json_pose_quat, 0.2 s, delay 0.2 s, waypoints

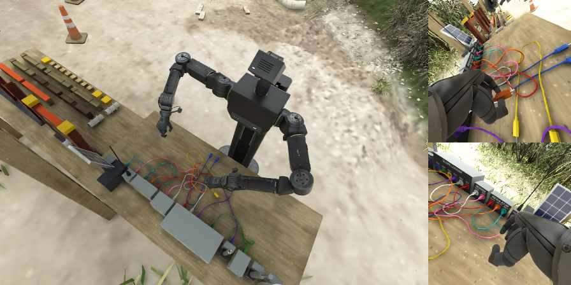R 392 -349 171, -2 26 -96, 100 9 0, 15, tips 14 20 91, 14 59 92, 5 37 62, -9 34 55, -19 34 49. L 462 25 95, -6 -3 -100, -32 95 0, 3, tips 14 -28 90, 16 -49 92, 5 -37 53, -8 -35 48, -18 -34 43. Base. Camera 845 171 1182, -48 -23 -85, -56 83 9
{"right": {"position": [0.392, -0.349, 0.171], "rotation": [0.096, -0.670, -0.731, -0.091], "gripper": 0.015, "thumb": [0.014, 0.020, 0.091], "index": [0.014, 0.059, 0.092], "middle": [0.005, 0.037, 0.062], "ring": [-0.009, 0.034, 0.055], "little": [-0.019, 0.034, 0.049]}, "left": {"position": [0.462, 0.025, 0.095], "rotation": [0.034, 0.159, -0.987, 0.007], "gripper": 0.003, "thumb": [0.014, -0.028, 0.090], "index": [0.016, -0.049, 0.092], "middle": [0.005, -0.037, 0.053], "ring": [-0.008, -0.035, 0.048], "little": [-0.018, -0.034, 0.043]}, "base": [0.000, 0.000, 0.000]}

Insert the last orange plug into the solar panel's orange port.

{"right": {"rotation": [0.100, -0.670, -0.730, -0.090], "little": [-0.018, 0.034, 0.048]}, "left": {"position": [0.460, 0.041, 0.125], "rotation": [0.069, 0.327, -0.942, 0.024], "gripper": 0.000, "thumb": [0.018, -0.051, 0.075], "index": [0.020, -0.025, 0.074]}, "base": [0.000, -0.001, 0.000]}
